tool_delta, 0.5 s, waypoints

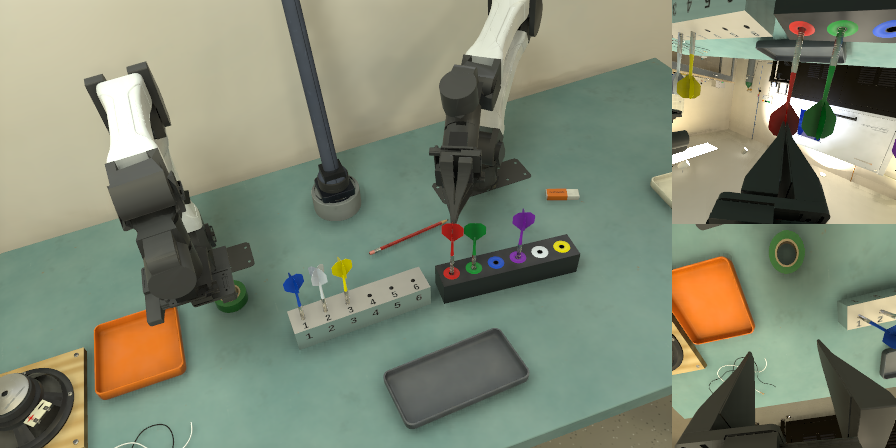R -306 703 587, 1 100 0, 96 -1 28, 75. L 101 711 691, -22 33 -92, 97 0 -23, 0. Camera 869, -9 70 70, 99 13 0

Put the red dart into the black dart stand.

R500500500 L510500504500500500500
